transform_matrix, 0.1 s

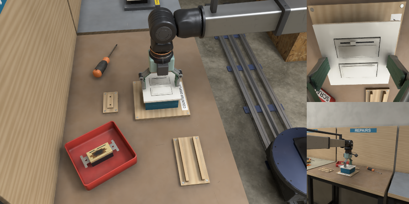R 860 -8 72, 0 0 -100, -100 0 0, 96. Base. Camera 944 572 700, -7 -63 -77, -99 11 0
matrix: -0.003 -1.000 0.001 0.860 -1.000 0.003 -0.001 -0.008 0.001 -0.001 -1.000 0.072; gripper: 0.096
base: 0.000 0.000 0.000

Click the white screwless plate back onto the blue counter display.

matrix: -0.004 -1.000 0.002 0.856 -1.000 0.004 -0.001 -0.009 0.001 -0.002 -1.000 0.101
